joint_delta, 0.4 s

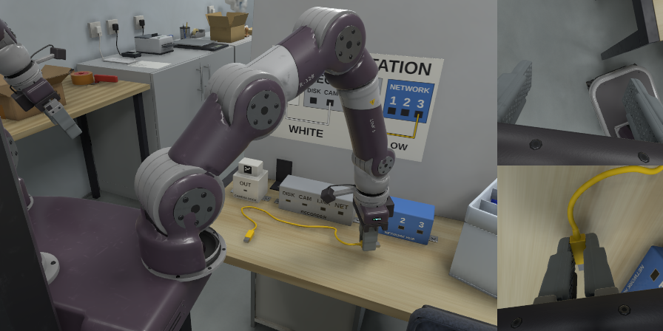R joints 41 43 8 104 6 16 24, 390 -471 43, 13 -8 -99, 94 32 10, 14. L joints 26 -17 3 144 34 37 98, 311 227 272, 40 -18 -90, -51 -86 -5, 94. Torso joints 635. Base. Camera -370 -427 588, 86 27 -44, 30 -95 0

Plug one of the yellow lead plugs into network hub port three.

R552569476365532597028487 L499500500500499499501500 B500500500
